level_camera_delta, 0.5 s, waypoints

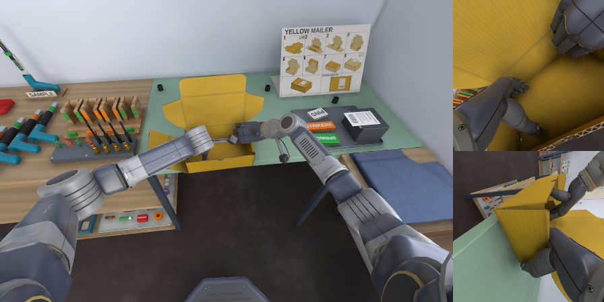R 74 612 561, -10 73 68, -98 4 -19, 18, tips 15 30 124, 21 63 126, 4 64 125, -12 64 121, -27 66 109. L -89 624 486, -6 100 1, 15 2 -99, 91, tips 15 7 124, 21 -100 125, 4 -99 125, -12 -100 122, -28 -100 105. Base. Camera 1399, 0 78 62, 100 0 0

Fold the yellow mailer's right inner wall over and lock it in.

R502503485500500500499t500500500i500500500r500499500l500499500 L500508498499499500501t501498500i500501500m501496501r500500500l500499500 B500500500
